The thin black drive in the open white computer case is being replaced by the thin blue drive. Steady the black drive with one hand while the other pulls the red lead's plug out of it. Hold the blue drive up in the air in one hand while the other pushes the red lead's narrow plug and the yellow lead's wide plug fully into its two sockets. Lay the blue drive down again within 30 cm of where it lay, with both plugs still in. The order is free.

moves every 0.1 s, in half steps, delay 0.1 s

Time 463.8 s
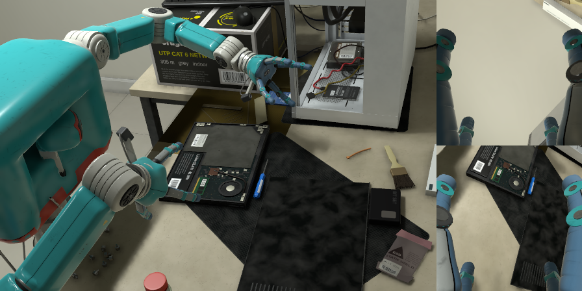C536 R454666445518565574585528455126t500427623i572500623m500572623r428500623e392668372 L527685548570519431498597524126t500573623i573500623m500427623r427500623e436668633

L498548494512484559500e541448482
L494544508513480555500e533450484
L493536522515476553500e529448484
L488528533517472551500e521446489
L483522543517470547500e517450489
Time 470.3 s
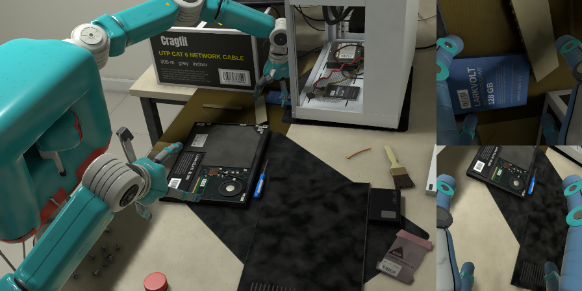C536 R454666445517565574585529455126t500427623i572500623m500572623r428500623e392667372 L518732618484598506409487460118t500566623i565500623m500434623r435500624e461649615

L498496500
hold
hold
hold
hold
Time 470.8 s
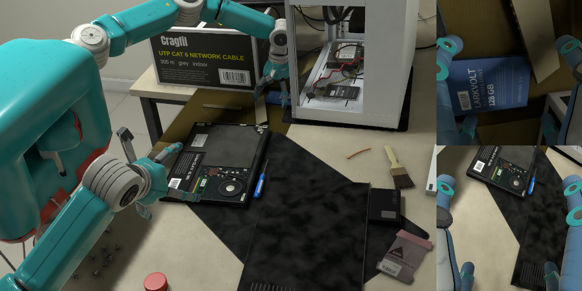C536 R454666444517565574585529455126t500427623i572500623m500572623r428500623e392667372 L518732618484598506409487460118t500566623i566500623m500434623r435500624e461649615

hold
L500498500t500492500i494500500m500507500r506500500
L500500500t500487500i489500500m500513500r511500500
Lt500488500i489500500m500512500r511500500
Lt500493500i490500500m500505500r509500500
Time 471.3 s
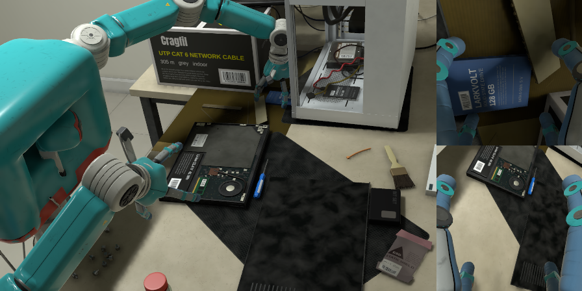C536 R454666445517565574585529455126t500427623i572500623m500572623r428500623e392667372 L519732618484598506409488460106t500559623i562500623m500440623r439500624e461649615

L498498502i501500500r504500500
Lt500505501i497500501m500504501r501500500
Lt500504501i491500501m500511501r506500500
Lt500499501i485500501m500516500r512500500
Lt500495501i483500501m500517500r513500500
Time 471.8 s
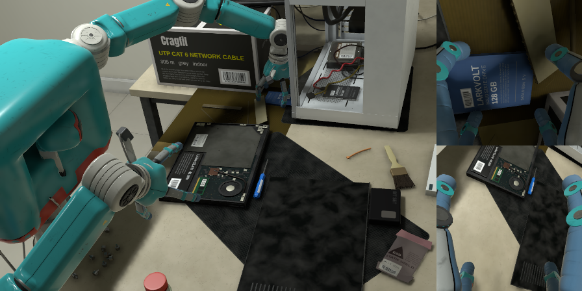C536 R454666445517565574585529455126t500427623i572500623m500572623r428500623e392667372 L518732618484598506409488460098t500556624i558500623m500445623r448500624e461649615

Lt500495500i484500500r509500500
L498498502r504500500
L502500508
L505500514t500505499i495500500m500501500r489500500
L509500519t500501499i494500500m500501500
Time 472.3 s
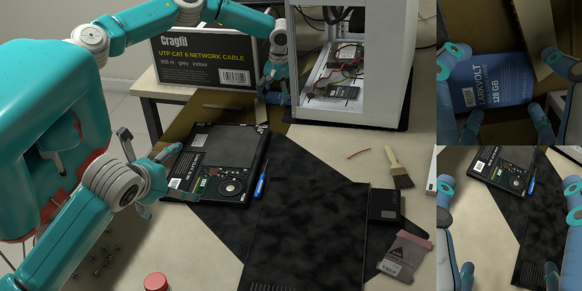C536 R454666444517565574585529455126t500427623i572500623m500572623r428500623e392667372 L519732618484599506409488460090t500551624i556500623m500447623r460500624e461649615

L509500521i493500500
L509498519i491500500m500504500
L507498516i491500500m500505500
L505498512i491500500m500506500
L503498510i490500500m500507500
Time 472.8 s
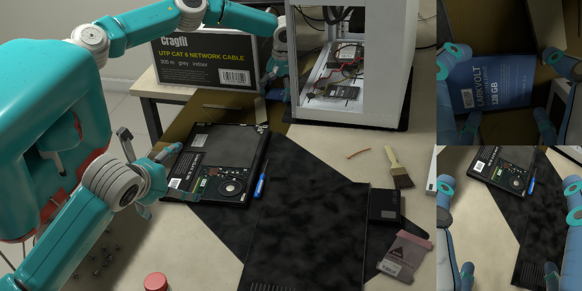C536 R454666445517565574585529455126t500427623i572500623m500572623r428500623e392667372 L521732624484598506409487460094t500552623i555500623m500444623r449500624e463652613

Li490500500m500508500
L500498502m500509501
Li489500501m500510501
Lm500511501
L500496500t500506499i494500501m500506501r494500499
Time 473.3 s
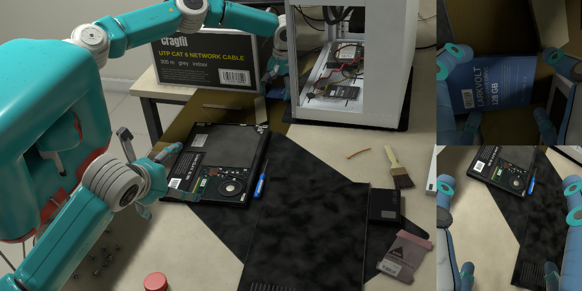C536 R454666445517565574585529455126t500427623i572500623m500572623r428500623e392667372 L522732625484598506409488460094t500552623i554500623m500444622r449500624e463653612

L500492500t500514500i504500502m500496502r485500499
L500486500i506500502m500494502r486500500
L502484500498500496500i508500502m500493502
L506484498498500492500t500503500i507500500m500494500
L510490497497500490500i505500499m500496499
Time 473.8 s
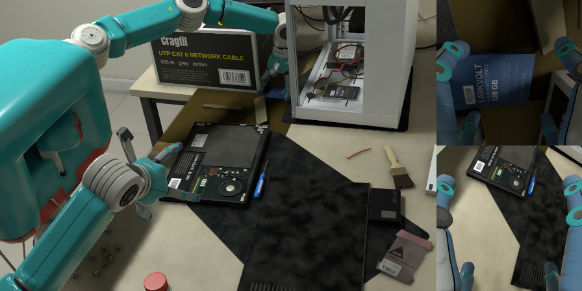C536 R454666445517565574585529455126t500427623i572500623m500572623r428500623e392667372 L522730624485599506409489460113t500565623i560500625m500439625r435500623e463652613

L512494495495500490500i503500498
L512498495495500490500
L512496495495500490500
L510496497497500490500
L508496498496500492500
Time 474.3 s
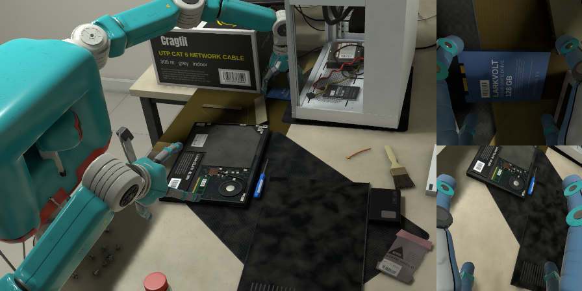C536 R454666445517565574585529455126t500427623i572500623m500572623r428500623e392667372 L526729623495600502408496461118t500566623i565500623m500435624r434500623e461650615

L506498498498500494500
L504498498498500496500
hold
L498496500500500498500
L498498500
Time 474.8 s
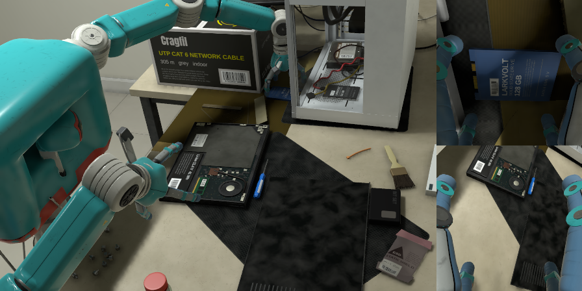C536 R454666445517565574585529455126t500427623i572500623m500572623r428500623e392667372 L528729622500600500408500461118t500566623i566500623m500435624r434500623e461650616

hold
hold
hold
L498504500500504502500t500496501i496500501m500502501r503500501
L496508498500508502500t500492501i490500502m500509502r509500502
L496506498t500498500i497500500m500502500r502500500
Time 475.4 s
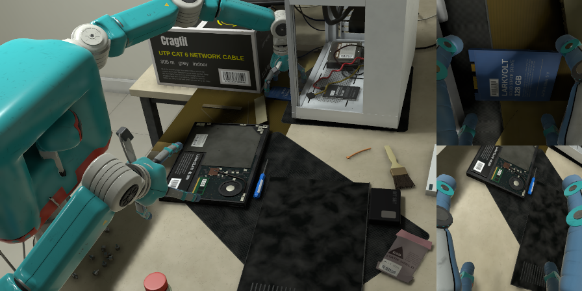C536 R454666445517565574585529455126t500427623i572500623m500572623r428500623e392667372 L528730622500600501408500462117t500565623i565500623m500435624r434500624e461650616

Lt500496500i494500501m500506501r506500501
Lt500504499i505500499m500496498r497500498
Lr497500499
hold
L500502502
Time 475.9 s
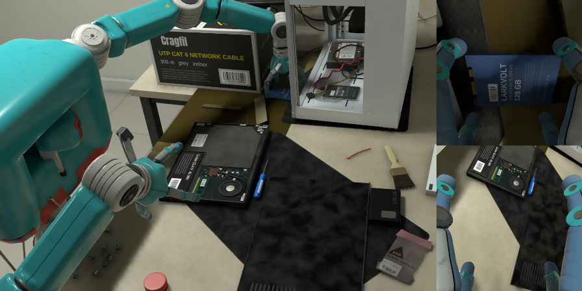C536 R454666445517565574585529455126t500427623i572500623m500572623r428500623e392667372 L528731622499600501407499464113t500564623i563500624m500437623r437500624e461651616

L500506502
L498508500
L498508500
L498508500
L500508500
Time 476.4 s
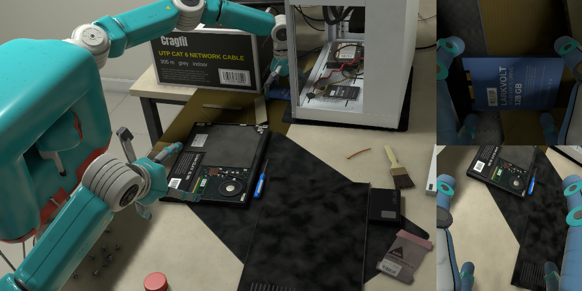C536 R454666445517565574585529455126t500427623i572500623m500572623r428500623e392667372 L528733622499600500407500464115t500564623i564500623m500436623r436500624e461652615

L498510500
L498508500
L498496500
hold
hold
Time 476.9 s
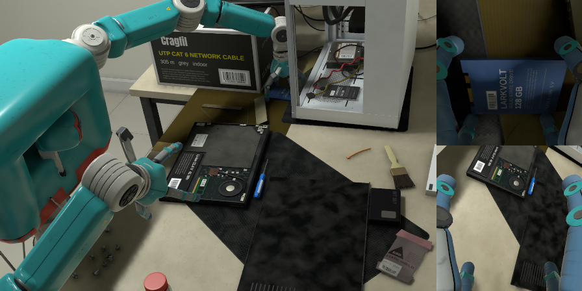C536 R454666445517565574585529455126t500427623i572500623m500572623r428500623e392667372 L528734622500600500407500464116t500564623i565500623m500436623r436500623e461653615

hold
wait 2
L498500500t500494500i495500500m500506500r504500500
L498504500
L498508502i495500500m500506500r504500500
L498510502i494500501m500507501r504500500
